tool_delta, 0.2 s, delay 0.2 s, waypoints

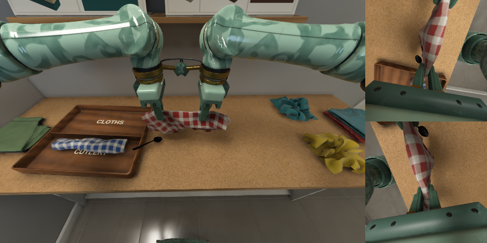R 63 263 285, -8 100 0, 1 0 100, 13. L -71 262 286, 7 100 0, -1 0 -100, 11. Base. Head 0 46. Camera 1267, 0 72 70, 100 0 0

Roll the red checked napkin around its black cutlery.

R500500500501501500498 L500500500501499499499 B500491500
